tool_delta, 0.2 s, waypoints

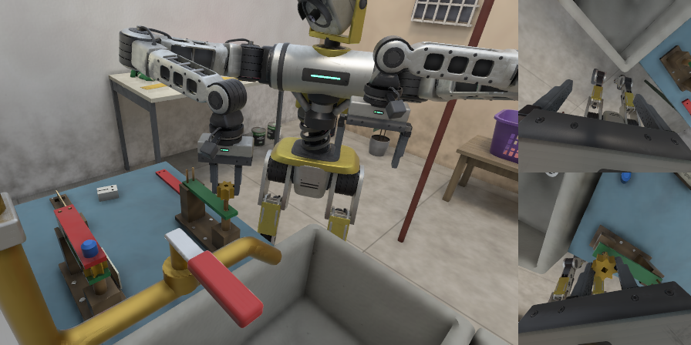R -52 382 596, 0 100 0, -100 0 6, 38. L 247 289 604, 0 100 0, -96 0 26, 110. Base. Camera 568, 3 49 87, 100 -6 0

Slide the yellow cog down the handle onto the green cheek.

R500500517500500500490 L500500500 B500500500
